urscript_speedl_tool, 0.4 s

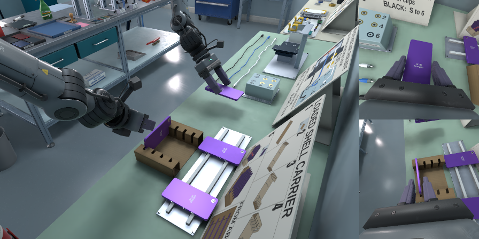R -109 453 553, 38 71 60, 85 -2 -52, 23. L 148 499 824, 56 71 -42, -57 -4 -82, 67. Base. Camera 586, -2 62 78, 100 3 0

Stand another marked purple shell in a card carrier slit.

speedl(in_tool([0.173, 0.134, 0.042, 0.02, 0.29, -0.83]), a=5) # right
rq_move(172) # right
speedl(in_tool([0.117, 0.172, -0.056, -1.55, -0.74, -0.01]), a=5) # left
rq_move(105) # left
set_base([0.000, 0.000, 0.000])
